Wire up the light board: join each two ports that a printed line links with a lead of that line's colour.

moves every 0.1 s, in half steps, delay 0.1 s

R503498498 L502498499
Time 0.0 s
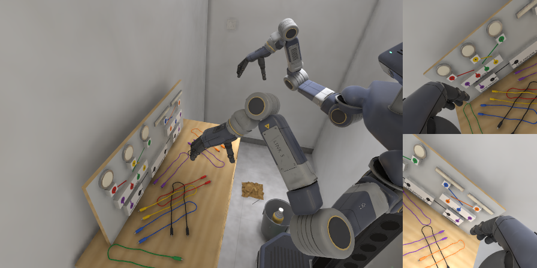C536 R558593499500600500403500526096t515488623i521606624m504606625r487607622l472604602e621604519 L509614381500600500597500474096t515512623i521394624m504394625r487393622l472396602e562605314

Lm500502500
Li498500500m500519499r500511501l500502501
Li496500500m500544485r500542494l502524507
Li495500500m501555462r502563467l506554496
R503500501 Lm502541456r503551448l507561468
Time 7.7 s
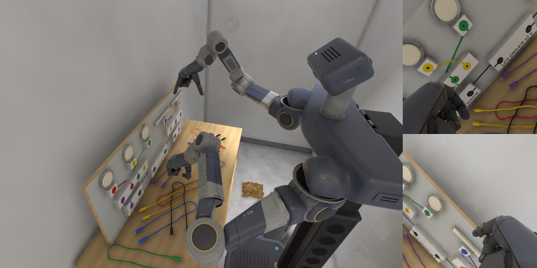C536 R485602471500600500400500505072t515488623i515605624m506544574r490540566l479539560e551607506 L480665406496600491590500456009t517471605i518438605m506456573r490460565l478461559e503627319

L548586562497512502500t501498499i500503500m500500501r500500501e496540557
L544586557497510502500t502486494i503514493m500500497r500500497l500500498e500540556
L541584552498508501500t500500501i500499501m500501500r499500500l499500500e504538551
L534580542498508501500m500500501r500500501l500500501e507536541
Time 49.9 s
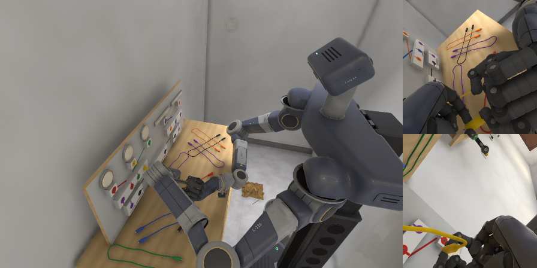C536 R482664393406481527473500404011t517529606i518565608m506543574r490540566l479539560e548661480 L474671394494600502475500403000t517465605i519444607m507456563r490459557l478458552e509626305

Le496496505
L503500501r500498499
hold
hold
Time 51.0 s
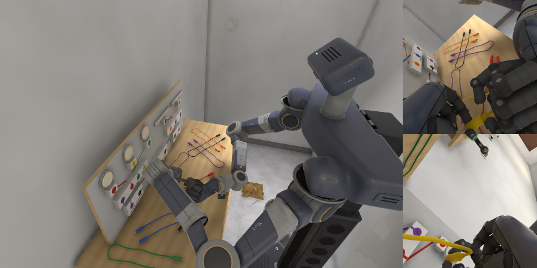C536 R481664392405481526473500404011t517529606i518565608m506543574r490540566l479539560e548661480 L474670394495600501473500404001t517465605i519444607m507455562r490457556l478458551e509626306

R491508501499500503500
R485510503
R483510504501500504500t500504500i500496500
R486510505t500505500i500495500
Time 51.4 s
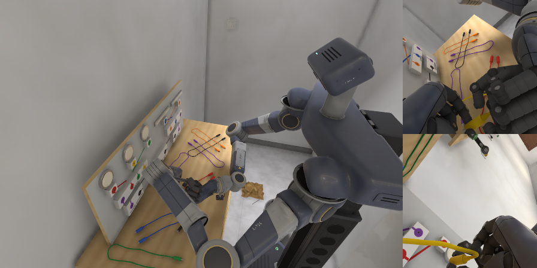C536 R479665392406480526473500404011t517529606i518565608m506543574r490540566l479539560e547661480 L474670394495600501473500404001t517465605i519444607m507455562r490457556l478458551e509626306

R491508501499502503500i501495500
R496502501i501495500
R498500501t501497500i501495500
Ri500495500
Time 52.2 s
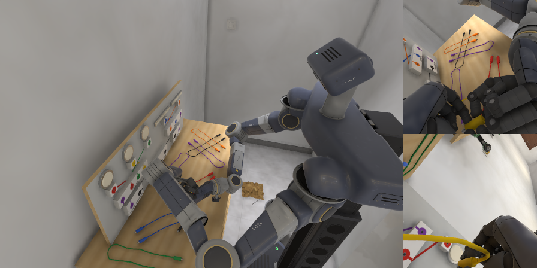C536 R476667393406478527472499404002t518532606i519556607m506543573r490540566l479539559e547661479 L474670395495600501473500404001t517465606i519443608m507455562r490457556l478458551e509625306

Rt501511495i502491495m500500497r500500497l501500497
Ri502490494m500500497r500500497l501501498
Rt501511495m500500497l501501498
Ri500489494m500500497r500500497l500500498 Lt501497499i501504498
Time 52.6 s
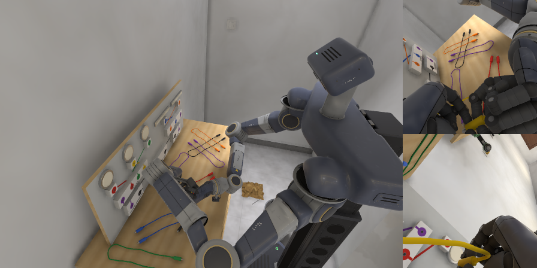C536 R476667393406478527472499404001t518534606i521556608m506543570r490540562l479540556e547661479 L474670394495600501473500404001t517465606i519443608m507455562r490457556l478458551e509625306

L501498502t500499499i500501499
Rt502511494i499488493m500500497r500501497l500500498 Lt500501500i500499500
Rt502512494m500500497l500501498 L501498502t500502500i500498500
R503498501t501512494m500500497r500501498l500501498 L501496502t500504501i500497500
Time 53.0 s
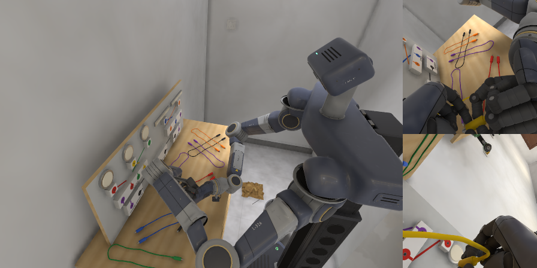C536 R476667393406478527472499404001t518534606i518556608m506544567r490540559l479540553e547661479 L474670394495600501473500404003t517466606i519442608m507455562r490457556l478458551e509625306

Rm500501497r500501498l500501498 L500492500t500505502i499496500
L498484501t499509501i498491500m500501505r500502504l500501504
L495474503t500506501m500502507r500501503l500501503
Rm500501499r499501499 L493468505t500500499i499497500m500501508r500502507l501502506
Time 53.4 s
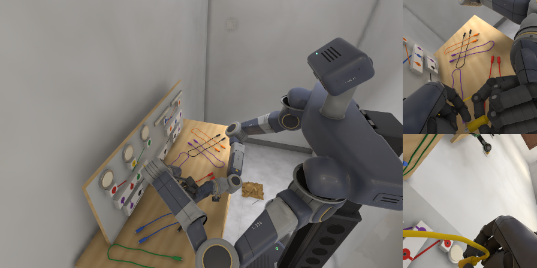C536 R476667393406478527472499404001t518534606i518556608m506544564r490541557l478541551e547661479 L474668394495600501473500404011t517472607i518437608m507455563r490457557l478459551e509625306

L495474503i500501500m499500506r500501504l500500503
L497482502500498500500m499500505r500500504l500500503
L498484497500492500500m500500503r500500502l500500502
L499486491501486502500r500500502e507486485
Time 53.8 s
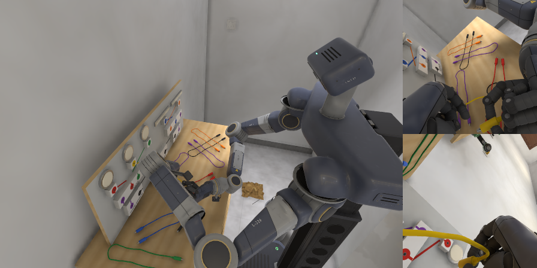C536 R476667393406478527472499404002t518534606i518556608m506545563r490542556l478541551e547661479 L472663395495600501475500403012t517472606i517434608m506457573r490459563l478460557e508622307

L499490484501476502500
L503496476501466502500m500500501r500501501l501500501
L508506470501456502500r500501501
L509516464499450503500r500501501e536488450
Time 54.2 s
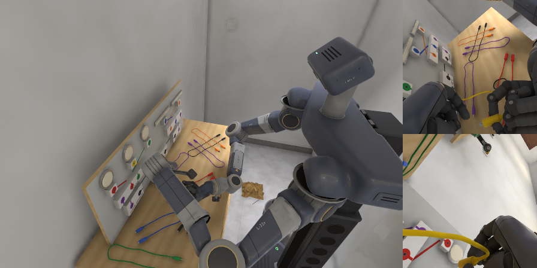C536 R476667393406478527472499404002t518534606i518556608m506545563r490542556l478541551e547661479 L471661392494600501491500400011t517472606i517434608m506457574r490459565l478460558e511620302

L510522462499446503500r500500501l500501501e539478451
L513524462499446503500e540480455
R498496504503498498500 L514522461499446503500e535478463
R495494506509498496500 L513524462498444501500
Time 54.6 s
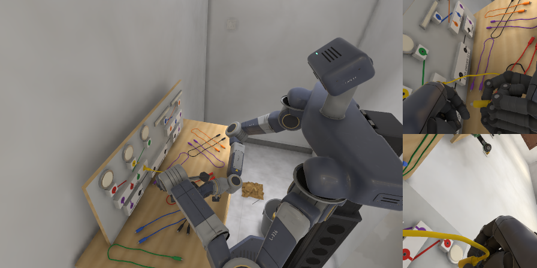C536 R476667393406478527473500404002t518534606i518556608m506545563r490542556l478541551e547661479 L473666382492600498535500406011t517472606i517434608m506457574r490460566l478461560e522615289

R486488512516498491500 L513524462498444501500
R478482518522498487500e482454523 L514522464498446501500
R470478523532498483500e471434528 L514524464498446501500
R465472527538498481500e462414529 L513524462497444502500
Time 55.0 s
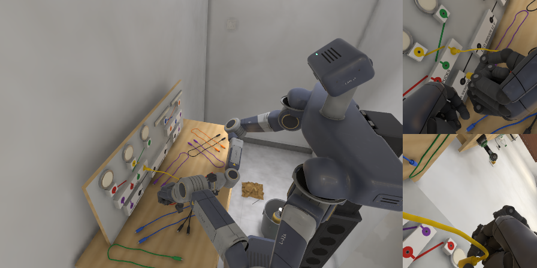C536 R472664395404482522475516405002t518534606i519556608m506545563r490542556l478541551e543652484 L476672373493600493569500428011t517472606i517434608m506457574r490460566l478461560e526612285

R462470529543498478500e454392522 L511524460497444502500
R459470529544498476500e453372513 L510522462498444501500
R456472528544498479500e459368497 L509522464498446501500
R453474528539500483500e469378487 L510522466497450502500
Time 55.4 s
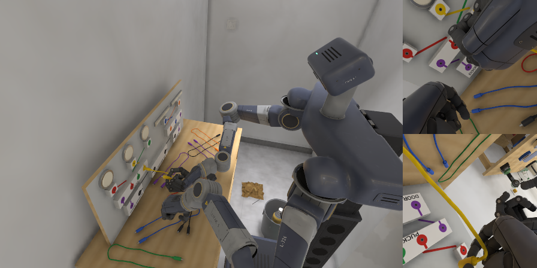C536 R464659400402489517480545413002t518534606i519556608m506545563r490542556l478541551e535633487 L478677365495599490591500458011t517472606i517434608m506457574r490460566l478461560e527615284

R451478527531502486500 L509518472497458502500
R453482523524502488500 L508514477497466499500
R459488519514500493500 L506508484497476499500
R467494516507500495500 L506506491500484500500
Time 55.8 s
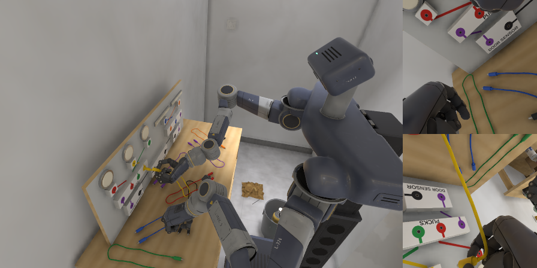C536 R452654406401496515486568428002t518534606i519556608m506545563r490542556l478541551e530609483 L479681358499599487600500491011t517472606i517434608m506457574r490460566l478461560e525621286

R476496512503502498500 L503502498500492500500
R486498507
R494500502 L503498501
hold
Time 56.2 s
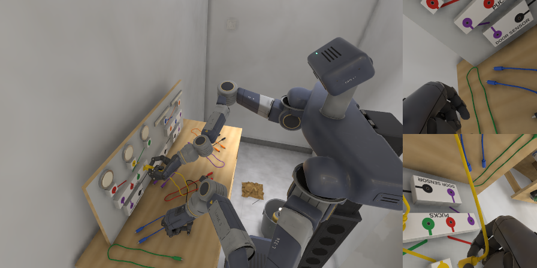C536 R447654408401497515487570430002t518534606i519556608m506545563r490542556l478541551e530608482 L480682357499599487600500496011t517472606i517434608m506457574r490460566l478461560e525621286

hold
R504498502
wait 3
L502498503
hold
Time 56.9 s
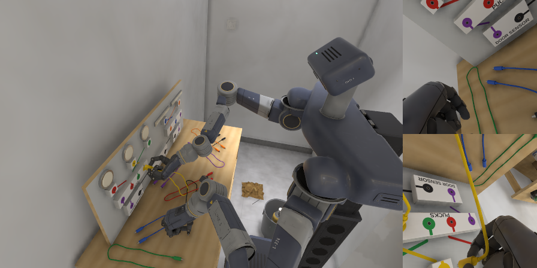C536 R446654408401497516487570430002t518534606i519556608m506545563r490542556l478541551e530608482 L480682357499599487600500496011t517472606i517434608m506457574r490460566l478461560e525621286

hold
hold
R497498502500498500500t502518490i504482488r500501500
R491498504501496502500t503522487i505479485
R483498507t503522486i505479484
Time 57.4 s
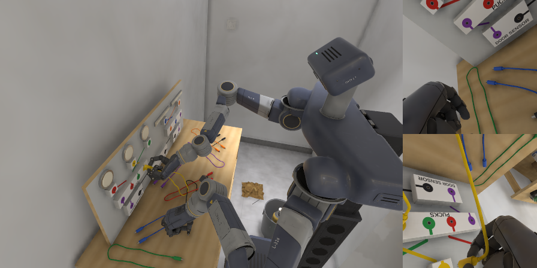C536 R445654408401496514487570430001t518534606i518556609m506545563r490542556l478541551e530608482 L480682357499599487600500496011t517472606i517434608m506457574r490460566l478461560e525621287

R477498509t502519489i504481487r500501499l500501500
R474498508t501514492i503485491m500500499l500501499
R477498509t501511494i502488493
R483498507i502488493
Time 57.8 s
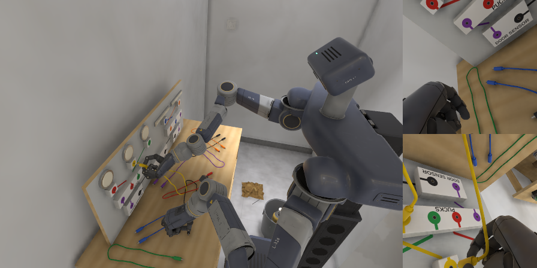C536 R439654409401496514487570430001t517534607i520556609m506545562r490543555l478542550e529608481 L480682357499599487600500496011t517472606i517434608m506457574r490460566l478461560e525621287

R486498505
R489498505
R489498505
R487498506t502513494i499487492m500500501l500500501
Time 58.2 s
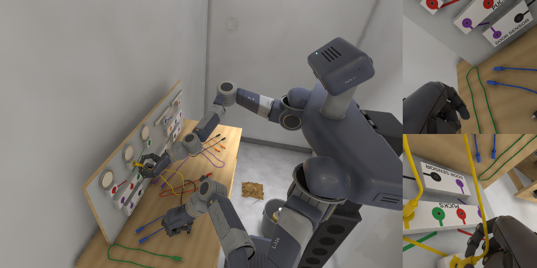C536 R436654410401496514487570430001t517534606i522556609m506545562r490543555l478542550e529607481 L480682357499599487600500496011t517472606i517434608m506457574r490460566l478461560e525621287

R487498509t502514493i500486491
R484498511t503516491i501484489
R480498514t503518490i501482487
R480496514t503520488i504480486
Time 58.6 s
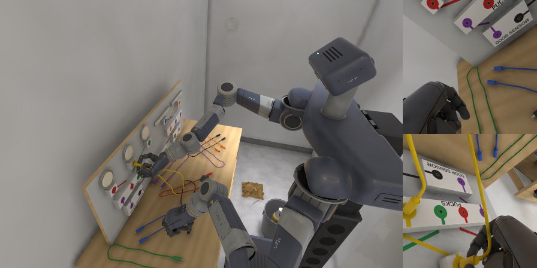C536 R435654411401496513488570430001t517534606i518556609m506545562r490543555l477542551e529607480 L480682357499599487600500496011t517472606i517434608m506457574r490460566l478461560e525621287

R478496518t504522486i505478484
Rt504523486
R480498516
hold
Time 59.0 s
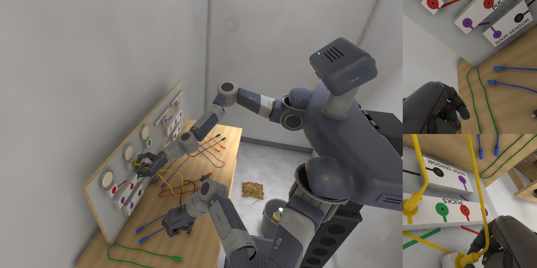C536 R433653411401496513488570430001t516535606i519556608m506545563r490543555l477542551e528607479 L480682357499599487600500496011t517472606i517434608m506457574r490460566l478461560e525621287

hold
hold
R496502512
R500502510
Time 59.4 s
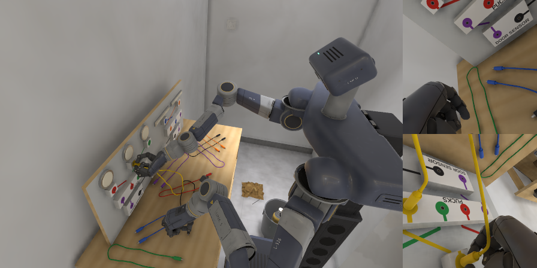C536 R433653411401496513488570430001t516535606i519555608m506545563r490543555l477542551e528607479 L480682357499599487600500496011t517472606i517434608m506457574r490460566l478461560e524621287

R503502508
R508502504t504517490i504483489e499492496
Rt501506497i501494497e499492496
R508502504t500499500i500501500
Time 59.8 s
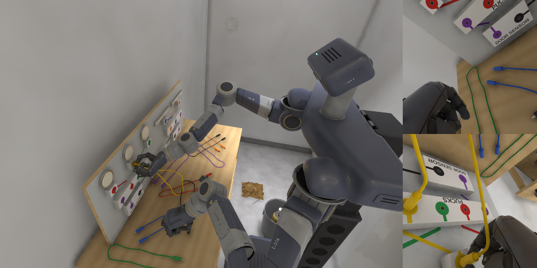C536 R433653411401496514487570430001t516535607i519555609m506545563r490543555l477542551e528606479 L480682357500599487600500496011t517472606i517434608m506457574r490460566l478461560e524622287

R509502503t500498500i500502500
R509502503t500496500i499504499
R513500501t500495500i499504499
R516498499t501492501i499509499m500499505r500498504l501498503
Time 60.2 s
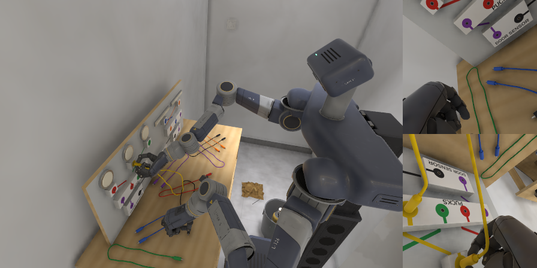C536 R434654411401496514487570430007t515531607i518559608m506545563r490543555l477542551e529606479 L480682358499599487600500496011t517472606i517434608m506457574r490460566l478461560e525622287

R525498495t501497499i499507499m500498507r500499503l501497504
R531498493t502500499m500498507r500498507l501499503
R530498494t501502499i500501500m500500506r500499503l501498503
R519498496m500500505r500497504l501498503
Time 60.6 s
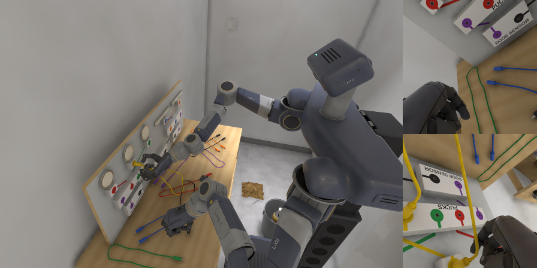C536 R440654409401496514488570430012t517528606i517566608m506543571r490541561l478540555e529606481 L480682357499599487600500496011t517472606i517434608m506457574r490460566l478461560e525622287

R510500500r500499503l501498503
R506500501r500500502l500500502
Rr500500502
Rr500500502l500501501
Rr500500502
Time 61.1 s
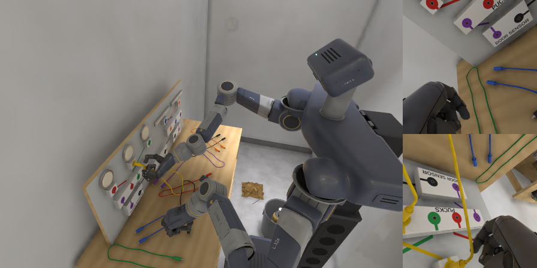C536 R441654409401496514488570430011t517528606i517566608m506543574r490540565l478538558e529607481 L480682357500599487600500496011t517472606i517434608m506457574r490460566l478461560e525622287

R499498503501496502500l500500501
R496500505502494506500t500504500i500496500
R496504508503494508500t500505500i500495500
R496504508502494506500i500495500
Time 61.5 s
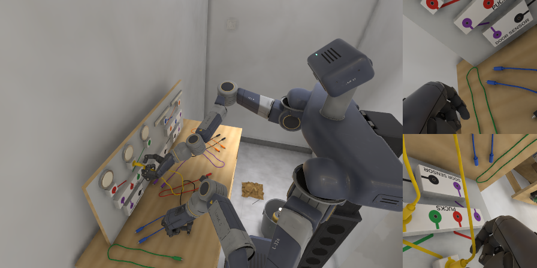C536 R440654410401493510488571431007t517531606i518563608m506543574r490540566l478539559e530609483 L480682357499599487600500496011t517472606i517434608m506457574r490460566l478461560e525622286

Ri501495500
Ri501495500
Rt501501500i501495500
R503498501t500502500i500495500
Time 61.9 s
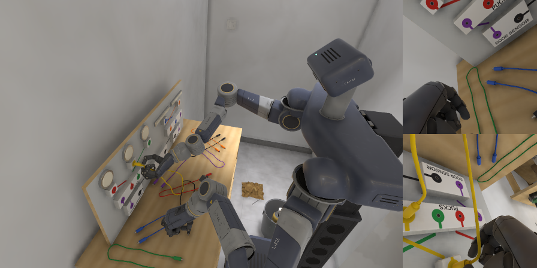C536 R439655410401492509488571430002t517533606i519558608m506543574r490540566l478539559e530610483 L480682358499599487600500496011t517472606i517434608m506457574r490460566l478461560e525622286

Rt500503500i500495500
Rt500503500i501495500
Rt500504500
Rt500501499i500497498
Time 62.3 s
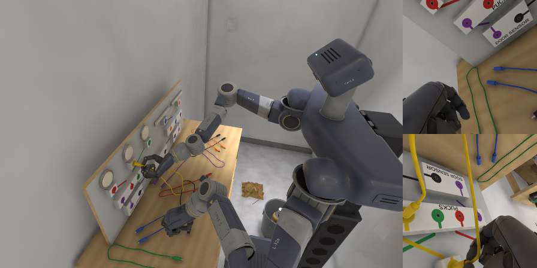C536 R439655410401492509488571430000t517536607i519553609m506543574r490540566l478539559e530610483 L480682357499599487600500496011t517472606i517434608m506457574r490460566l478461560e525622286

Rt501506496i501493495m500500498r500501498l501501499
R500496500t501511494i502489493m500500497r500500497l501501497
R499494498t501510495m500500497
R497494502t501507497i502493496m500500497r500500497l501500497
R492494506t501508496i502492495m500500497r500500497
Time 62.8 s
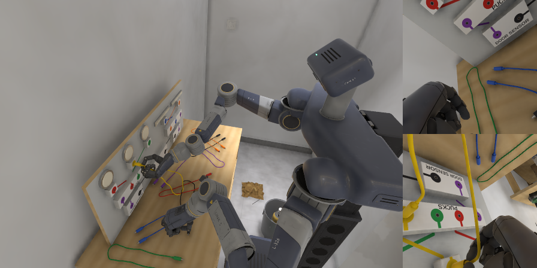C536 R439654409401492509488571430000t517536606i519553608m507543571r490540563l479540556e530609483 L480682357499599487600500496011t517472606i517434608m506457574r490460566l478461560e525622287

R485496510501500502500t501509495i502491494m500500497r500500497l500500498
R481496515t501510495i500490494m500500497r500500497l500500498
R477496519t502511495i501488493m500500497l500500498
R473494521t502512494m500500497r500501497l500501498
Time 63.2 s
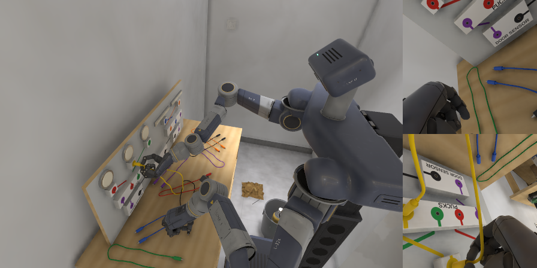C536 R438654410401492508489571430000t517535606i519553608m507544567r490540560l479540554e530609483 L480682357499599487600500496011t517472606i517434608m506457574r490460566l478461560e525622287

R477494519m500500497l500501498
hold
Rm500501498r500501499l500501499
hold
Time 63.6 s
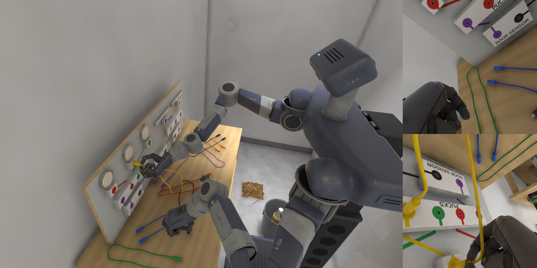C536 R438654410401492507489571430000t517535605i519553607m507544564r490541557l478541552e530609483 L480682357499599487600500496011t517472606i517434608m506457574r490460566l478461560e525622287

hold
R488496514r499501499
R496496508
R502496503
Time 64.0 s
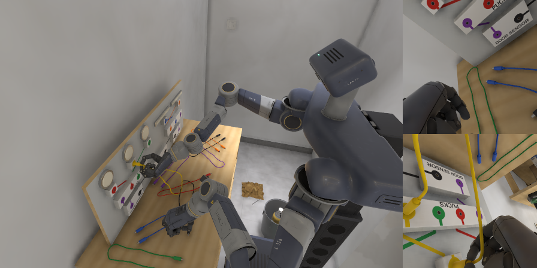C536 R438654410401492508489571430000t517535606i519553607m507544563r490542557l478541551e530609483 L480682357499599487600500496011t517472606i517434608m506457574r490460566l478461560e524622287

R507498500
hold
R504496499
Rt502509496i502491495m500501500r500501499
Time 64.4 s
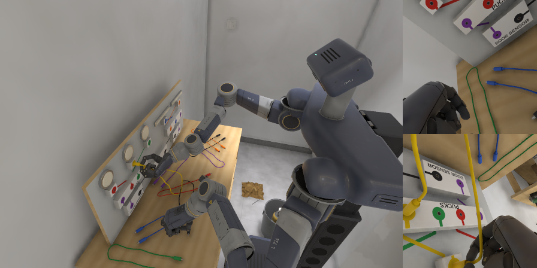C536 R438654410401491509488571431000t517535606i519553609m507544563r490542556l478541551e530609483 L479682358500599487600500496011t517472606i517434608m506457574r490460566l478461560e524622287

Rt501506497i501494496
hold
R506498501t500501499i500501498m500500502r500499502l500500501
R507498500t498490501i498514500m500499503r500499503l501498505
R509498499t498483501i497523499m500499510r500498508
